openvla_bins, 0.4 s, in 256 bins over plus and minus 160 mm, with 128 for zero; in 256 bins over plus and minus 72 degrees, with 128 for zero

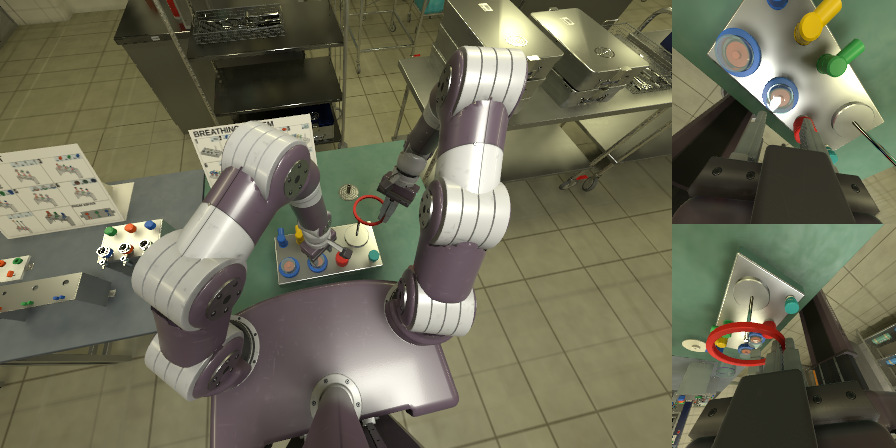R 141 -23 749, -26 74 62, 81 52 -27, 6. L -46 94 791, 1 46 89, 68 -66 33, 49. Base. Camera 891, 0 -47 -88

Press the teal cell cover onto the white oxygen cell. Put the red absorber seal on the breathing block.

108 144 146 128 127 125 1 39 141 121 128 129 131 134 128 128 128
